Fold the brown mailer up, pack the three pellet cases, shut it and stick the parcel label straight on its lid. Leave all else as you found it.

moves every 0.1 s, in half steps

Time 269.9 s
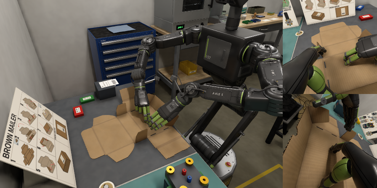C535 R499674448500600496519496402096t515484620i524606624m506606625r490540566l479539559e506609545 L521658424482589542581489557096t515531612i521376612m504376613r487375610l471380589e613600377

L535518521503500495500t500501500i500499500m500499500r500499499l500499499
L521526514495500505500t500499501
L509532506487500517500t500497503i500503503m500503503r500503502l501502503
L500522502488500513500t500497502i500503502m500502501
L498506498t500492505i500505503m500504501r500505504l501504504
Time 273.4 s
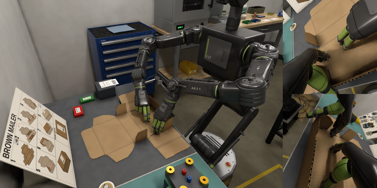C535 R499674448500600496518496402096t514483620i524606624m506607625r490540566l479539559e506609545 L523669425522596518578472556096t512519620i521397625m504400625r488396622l472398603e593598387

Lt503488504i500504501m500501500r500508500l500505503
Lt502486505
L500510500t502486505i500503501r500504500l500504502
R502524508 L507488503499498504500t502489504i500499500m500498501r500498500l500499500e504488497
R502530508 L511464504500498510500t502494502i500494498m500493500r500491499l500493497e518478488
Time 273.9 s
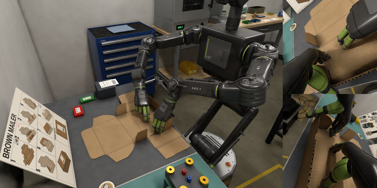C535 R499674448500600495518496402096t515483620i524606624m507606625r490540566l479539559e506609545 L524668426520596518578473556096t513514622i521401626m504400625r488403622l472402606e594596386

L511446504501498514500t502501500i500491497m500491499r500488499l500492495e527476482
L509434502502496518500t501505498i500491496m500491498r500489498l501495497e533474481
Rt499502501 L499434494507496523500t501507497i500491496m500493497r500492497l501496497e539480480
Rt499502501m499494503 L482438483510496529500t500504497i500494496l500494496e541492479
L454456465516496527500t500505497i500491495m500495497r500495497e530504486
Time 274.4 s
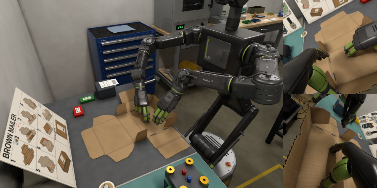C535 R499674448500600495518495402096t515483620i524606624m507606625r490540566l479539559e506609545 L523652425501597523580486558096t516518620i521393624m504388623r488388619l473396602e603591381

L429480452523498522500i500493496m500497498e515516493
L417496444524500517500t500505498i500490495m500495497r500495497l499492494e498524500
Rm499494502 L414496442524498517500t500505497i500496496m500495496r500495497e489522504
Rt499502500 L423504447526498515500i500493495m500496497e482526510
L436514456524498509500t498502498i500496496l499496497
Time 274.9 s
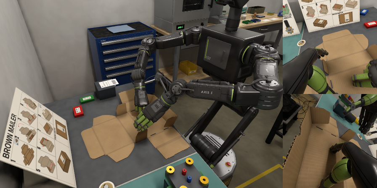C535 R499674448500600495518495402096t515483620i524606624m507606625r490540566l479539559e506609545 L502650412485589544582487556096t515524617i521386619m504382618r488381615l473388597e602597382

Rm499494502 L457528470523496495500t500501499l499496497
Rt499501501 L479548488525494481500
L493546497523494475500
L503542504522496477500
L514530509512498487500
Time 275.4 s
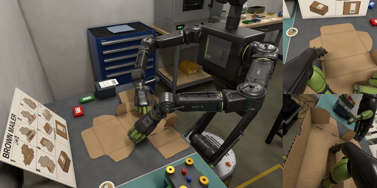C535 R499674448500600495519495402096t515483619i524606624m507606625r490540566l479539559e506609545 L496659409495579562576463554096t515525616i521382617m504381618r487381614l472385594e594604387

L523514514502500498500
Rm498495503 L528498517493500508500
Rt499502501m498496503 L530490518489500515500
L533486520488500519500
L535484521488502519500e548482474
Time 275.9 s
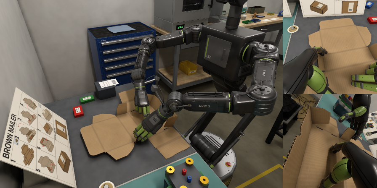C535 R499674448500600495519495402096t515483620i524606624m506606625r490540566l479539559e506609545 L503660413488581557578472556096t515525616i521382617m505379617r486379614l472385594e602603382

L538486525487502517500
L540488526489500515500t500502498i500498498m498501499r502500499l500498498
L539490529494500511500m497501500r503501499
L536494527496502509500
Rm499496502 L524498517i500499500m496501501r505505501
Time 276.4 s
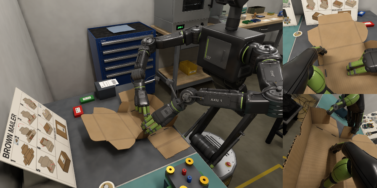C535 R499674448500600495519495402096t514483620i524606624m506606626r490540566l479539559e506609545 L513657419478584550581488557096t516524615i521380615m506378616r485375610l472384593e613602378

Lr505506503
Rm499497502 Lm495502500r506507503
Lt501501500r506507504
Rm498497502 Lm495502500r507508504
Lr507509504
L500500502i500502501m496500500r505508504l500499499
L493496495501498496500t500496502i500504502m498501500r503505503
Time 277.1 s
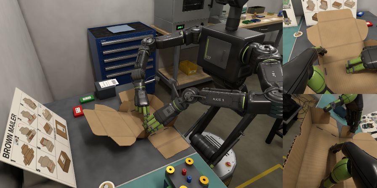C535 R499674448500600495519495402096t514483620i524606624m506606626r490540566l479539559e506609545 L514657419478584549582488557096t515527614i521380615m506379616r485375610l472384593e614602377

L483492487501498494500t500492504i500506503m498502501r503506504l500501500
Rm498498501 L478488484501500494500t500487506i500507503m498503501r503505503
L477482480499500494500t500488505i500506503m498503501r503505503l500501501
L479472480494498493500t501484505i500508503m498504501
L486466481490498492500t501491503i500505502m499503501r502503502
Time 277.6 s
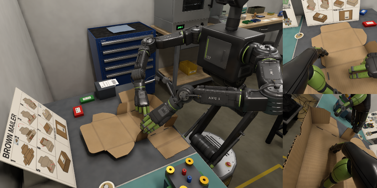C535 R499674448500600495519495402096t514483620i524606624m506606625r490540566l479539559e506609545 L509653415483586548580484557096t515512621i521389620m504383617r487381614l472386595e609599379

L492456479482500493500t500490502i500505502m500503502e482462504
L495450478480500492500t500495501m500502502
Rm499498502 L497466486487500495500t499515495i500492497m500496499
L499488496t500520494i500490496m500497500
hold
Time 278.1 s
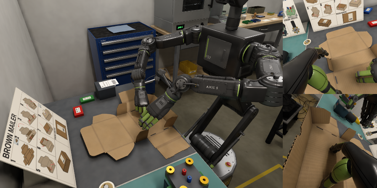C535 R499674448500600495519495402096t514483620i524606624m506606625r490540566l479539559e506609545 L508645410487592538580487559096t515511621i521389620m504384618r488383615l472386595e606592380

Rt500501501m499497503
hold
hold
Rm499498502 L498500500
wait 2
Rt501502500
hold
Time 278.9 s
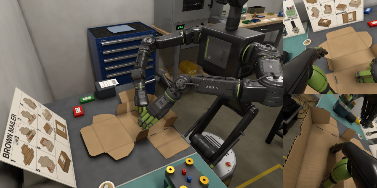C535 R499674448500600495519495402096t515483620i524606624m506606625r490540566l479539559e506609545 L508645410487592538580487559096t515523617i521384618m504383619r488383615l472386595e606592380

hold
Li500500501
Rt500501501 Lt500498502i501503503m500502502r500509503l500502501
Lt500494504i502507505m501505504r499536502l501521511
Lt500491505i502510506m502509505r501571476l504556506
Lt500491504i502508504m502509505r502565457l507570478
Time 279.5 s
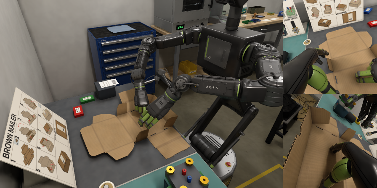C535 R499674448500600495519495402096t515483620i524606624m506606625r490540566l479539559e506609545 L508645410487592538580487559096t515518621i523389622m505388622r488423616l473410606e606592380

Lr502536452l505551457
Lr501509471l502520460
L498500498r501502492l501503483
Lr500500498l501500497
L498500498496508501500t500498501i500502501m500503500r500500498l501500498
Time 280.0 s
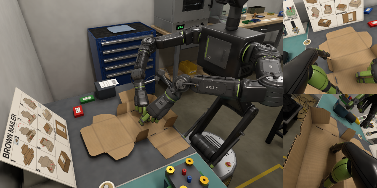C535 R499674448500600495519495402096t515483620i524606624m506606625r490540566l479539559e506609545 L508645410487592538580487559096t515512623i524394624m506394626r490460569l479462563e606592380

L495502495491520504500r500500498l500499497
L491502494487530505500m500501500r500500498
L490502492485532505500t500486503i500508502m500508500r500500497l500500497
Rm498498501 L491502494485534505500t500495501i500505501m500504500r500500499l500500499
L491504494487534505500i500504500m500504500
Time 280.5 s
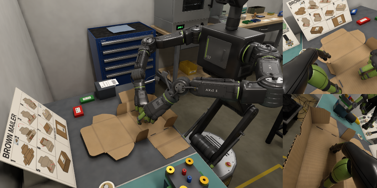C535 R499674448500600495519495402096t515483620i524606624m506606625r490540566l479539559e506609545 L506646408492595530593496537086t515502626i524401626m506401626r490460565l478461559e605593380

L491502494487532507500t500495500i500502500m500501500
L491502494485532507500t500499499i500502499m500503499
L492502493485532505500t500498500i500503500m500504500
L492504493487532505500t500500499i500503499m500504500e492500502
L491502494487534505500t500497500i500504500m500505501
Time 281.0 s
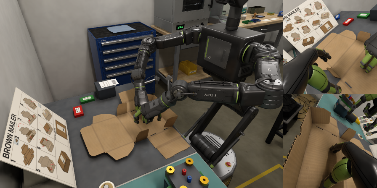C535 R499674448500600495519495402096t515483620i524606624m506606625r490540566l479539559e506609545 L504647406494598520600504508081t515501625i524405626m506405625r490460566l478461559e604594381

L491502494485534505500i500504500m500504500
Rm499498502 L491504494485532505500t499496500i500505500m500505500
L492504493485532507500i500502500m500501499
Rm499498503 L492504493485534507500t500488500i500506500m500505499r500499498l501500499
L492504493487534505500t500497500i500503500m500504500r500499500l501500500
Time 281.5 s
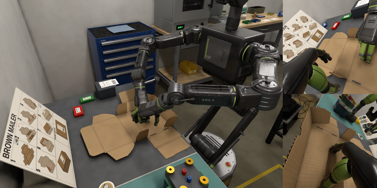C535 R499674448500600495519495402096t515483620i524606624m506606625r490540566l479539559e506609545 L501648404493599508597509475069t515494625i523411625m506410625r490460565l478461559e601597382

L491502496487532505500t500497500i500505500m500505501r500500501
L492504493485532505500t500499500i500502500r500500501
L492502493485532505500t501489499i500506500m500505499r500500498l500500499
L492504493487532505500t500497500i500504500m500504500r500500501l500500501
L492504493487534505500t500497500i500505500m500505500r500500501l500500501
